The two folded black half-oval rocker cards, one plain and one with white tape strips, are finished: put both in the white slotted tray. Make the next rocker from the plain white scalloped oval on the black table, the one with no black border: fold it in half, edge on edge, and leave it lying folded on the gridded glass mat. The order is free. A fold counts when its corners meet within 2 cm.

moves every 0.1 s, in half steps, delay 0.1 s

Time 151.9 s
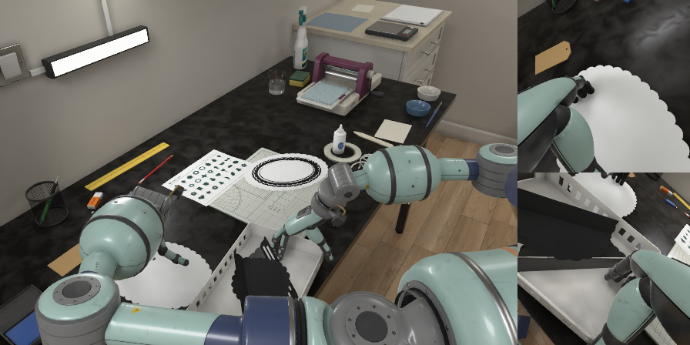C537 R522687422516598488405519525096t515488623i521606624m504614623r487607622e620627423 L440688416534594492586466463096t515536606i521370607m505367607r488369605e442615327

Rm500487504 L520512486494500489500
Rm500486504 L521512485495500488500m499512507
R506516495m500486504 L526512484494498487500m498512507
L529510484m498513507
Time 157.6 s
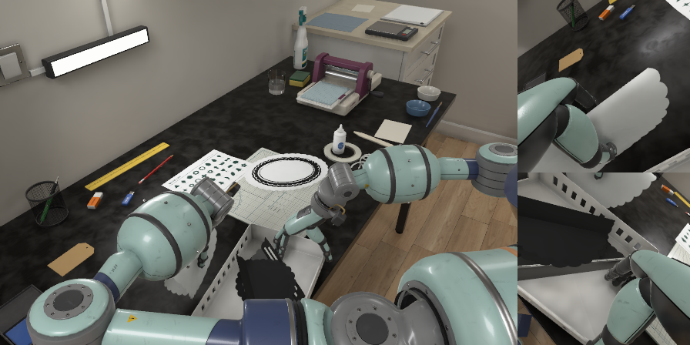C537 R523686421517598488405520525096t515491623i521606624m504607625r487607622e620627423 L461676407516598493591483463006t516464622i521444623m504443624r488440622e442614323

L497502500t502488495i500510497m500504499r500504500
Lt501493498i500507498m500502500r500503500
Lt501497500i501505499r500504500
Lt500500501i500504500m500502501r500504500
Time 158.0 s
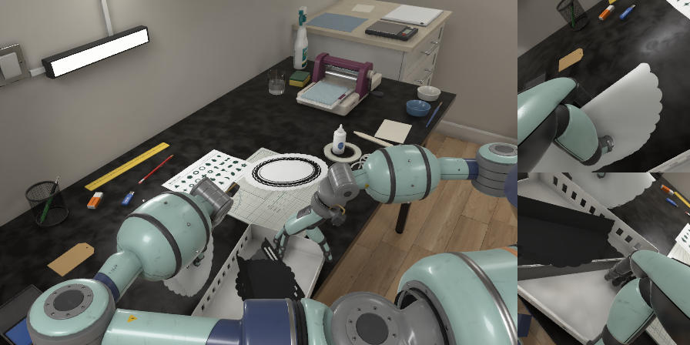C537 R523686421517598488405520525096t515491623i521606624m504607625r487607622e620627423 L461676407516598493591483463000t516461621i520446624m504447624r487447622e442614323

Lt500501501i500503500
Lt499501501r500503499
Lr500503499
Lt499500500i500502500
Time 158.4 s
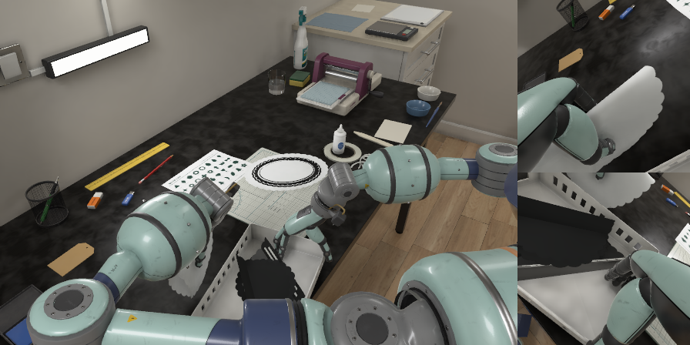C537 R523686421517598488405520525096t515491623i521606624m504607625r487607622e620627423 L461676407516598493591483463003t516465623i521446625m504448625r487450622e442614323

Lt500499500
Lt500499500r500502500
Rm500505500
Lt500498500
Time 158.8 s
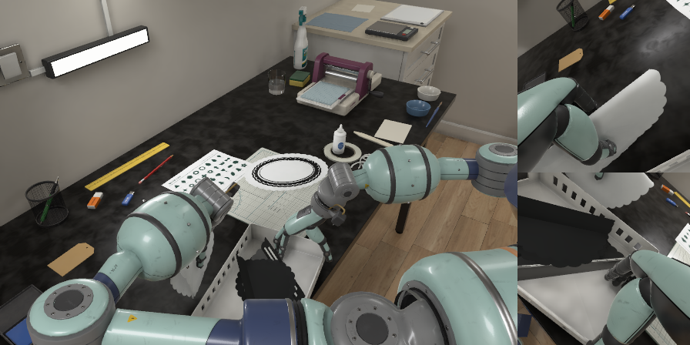C537 R523686421517598488405520525096t515491623i521606624m504607625r487607622e620627423 L461676407516598493591483463005t515468624i521446626m504449624r487451622e442614323

Lm500500501
hold
Lm500501500
Rt501501500 Lm500501500
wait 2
Rm499505500 Li500503500
hold
Rt500501500 Lm500501500
hold
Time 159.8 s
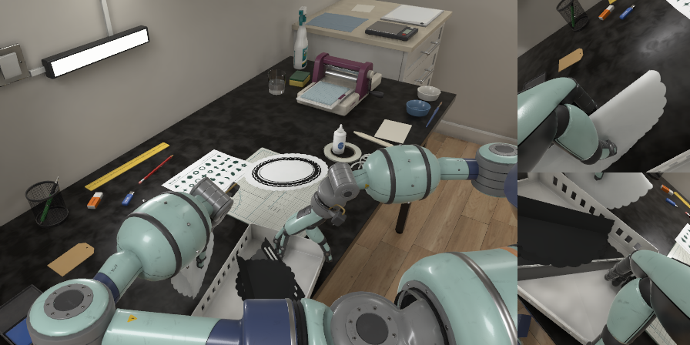C537 R523686421517598488405520525096t516491623i521606624m504606625r487607622e620627423 L461676407516598493591483463005t515468625i521446626m504449625r487452622e442614323

Lt500496499i500503499
Lm500501500
hold
hold
hold
Rm500506500
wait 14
Rm499507500
hold
hold
hold
hold
hold
Rm500507499
hold
hold
hold
hold
hold
hold
hold
hold
hold
hold
hold
Rt499501500
hold
hold
hold
Rm499507500
hold
hold
hold
Rt501500500
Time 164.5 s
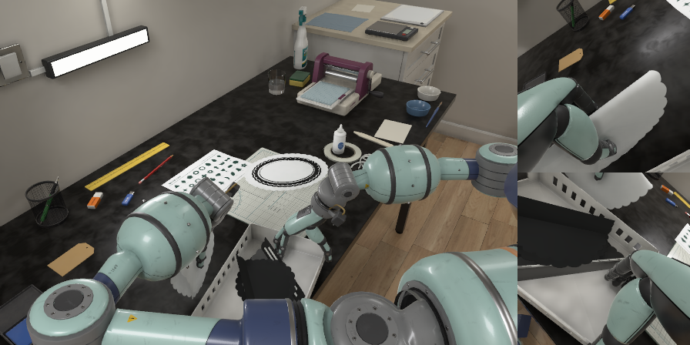C537 R523686421517598488405519525096t516491623i521606624m504606625r487607622e620627423 L461676407516598493591483463004t515468625i521448626m504451625r487452622e442614323

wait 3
Rt500499501
Rt499497500
hold
Rt499498500m500507499
Rt500499500
hold
hold
R509498495 L498488507504508502500
R518470490 L494468518511520504500
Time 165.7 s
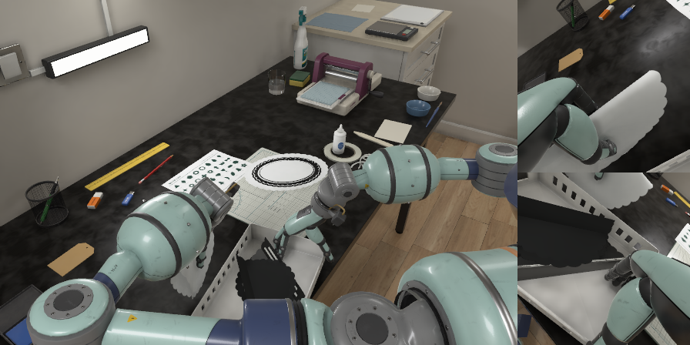C537 R523686421517598488405520525096t515488623i521606624m504607625r487607622e620627423 L461676408516598493591483462004t515468625i521448626m504451625r487452622e442614323

R517436489 L495456525515528506500
R512408490m500496501 L497454528517532504500
R519402495500502497500m500494501 L504460530517534504500
R531406503499508498500 L510468534517534504500
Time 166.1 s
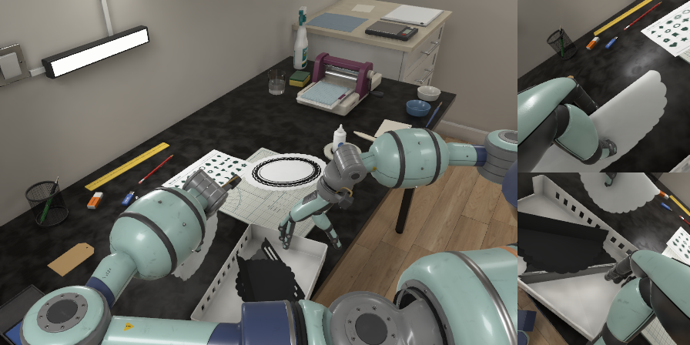C537 R526672420519597487406522525096t515488623i521606624m504611625r487607622e622620424 L460668414512599501581491443004t515468625i521448626m504451625r487452622e442614320

R553426511499514498500m500497500 L518476537519532505500
R579452518500518500500 L525484539519532505500
R595468518500520500500 L532492541517532504500
R599474517500520500500 L536496543517532504500
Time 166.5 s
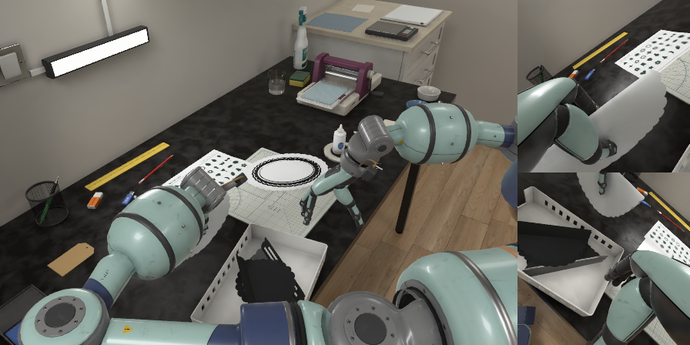C537 R539659423518597485409522535096t515488623i521606624m504607625r487607622e633611425 L464663423510599511565502424004t515468625i521448626m504451625r487452622e442614319

R598476518500522497500 L538502544517532504500
R599478520500522497500 L541504544518534503500e506492545
R596478519500522500500 L540506542518534503500
R598478518500522500500 L541504544519532505500
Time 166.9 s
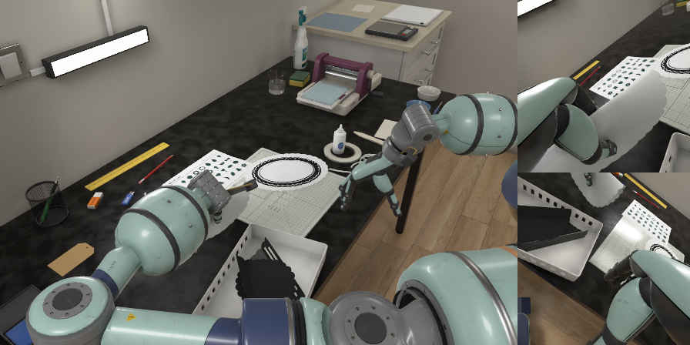C537 R560654428516597483416522549096t515488623i521606624m504607625r487607622e654608424 L472664434511597521544514411004t515468625i521448626m504451625r487452622e442614324

R585478515500518497500 L541506544518532506500
R569482511500516497500 L541506544517532504500
R550486508500512500500 L538508544518532503500
R538490505500508500500 L541506544518534503500
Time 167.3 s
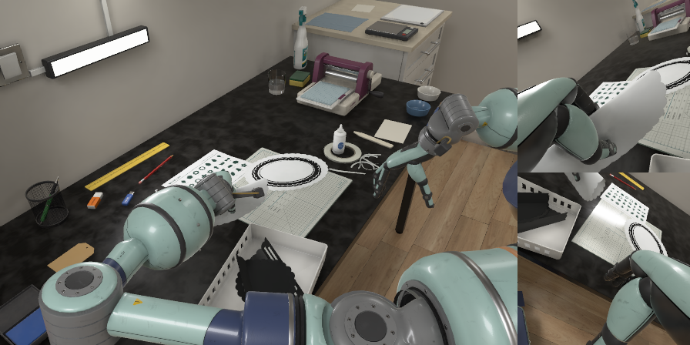C537 R577650431514597481423522560096t515488623i521606624m504607625r487607622e671607420 L481666444514595530521526406004t515468625i521448626m504451625r487452622e442614330

R523494502 L541506544517534504500
R510496500499502498500 L540504545518532506500
L538506544519532505500e519496567
L540506545518532503500e520496569
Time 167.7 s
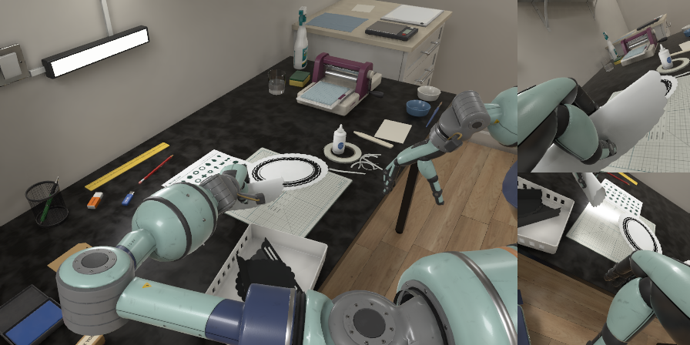C537 R581649432513597480425523562096t515488623i521606624m504607625r487607622e676607418 L490667455518591538497539408004t515468625i521448626m504451626r487452622e444615338

L540504545517532504500
L541506544517534504500
L541506544517534504500
L541506544518532503500
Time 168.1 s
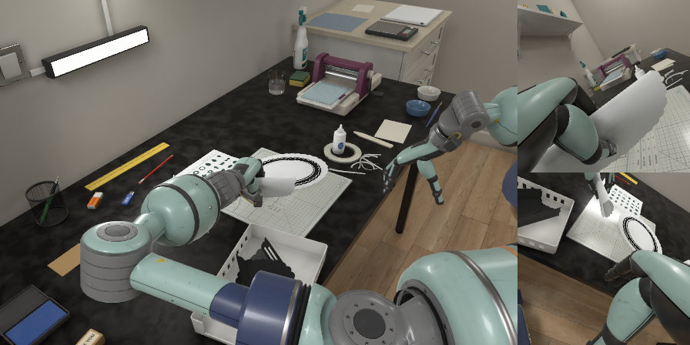C537 R581649432513597480425523562096t515488623i521606624m504607625r487607622e676607418 L498668465526586543473549417004t515468625i521448626m504451626r487452622e447613349

L539508541518532503500
L532516533517532504500
L522526521514524504500
L512546505507512502500
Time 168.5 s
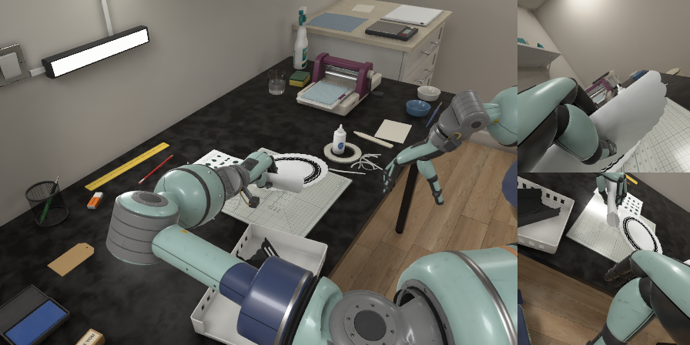C537 R581649432513597480425523562096t515488623i521606624m504607625r487607622e675607418 L505671474534582547454558433004t515468625i521448626m504451626r487452622e454610363

L502548496
L498538491
L498520491
hold
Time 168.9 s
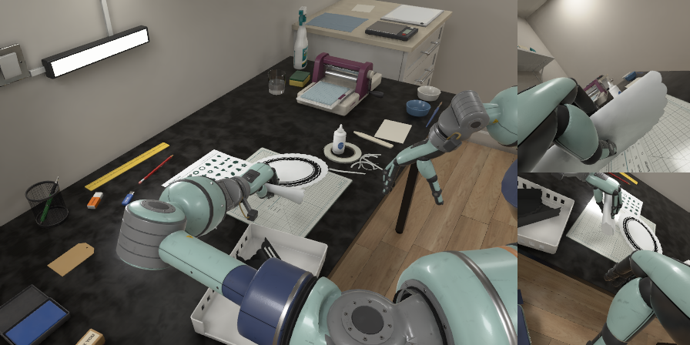C537 R581649432513597480425523562096t515488623i521606624m504607625r487607622e675607418 L506680474535581547451559435004t515468625i521448626m504451626r487452622e456616366

hold
hold
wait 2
L503498495
hold
